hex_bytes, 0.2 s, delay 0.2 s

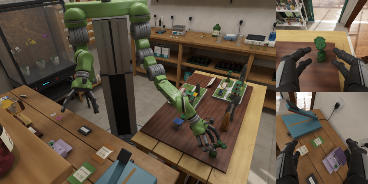R -292 493 620, -4 71 -70, -88 -36 -31, 126, tips 18 -74 147, 18 74 147, -18 74 147, -18 -74 147. L 338 710 573, 57 71 -42, -59 0 -81, 58, tips 18 37 146, 18 -37 146, -18 -37 146, -18 36 146. Base. Camera 793, -3 55 84, 100 5 0

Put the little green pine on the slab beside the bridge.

8008008008008008000008008008008008008008008008008008008007EE80382780A7FE7F68A5800800800800800800800800800800800800800800800
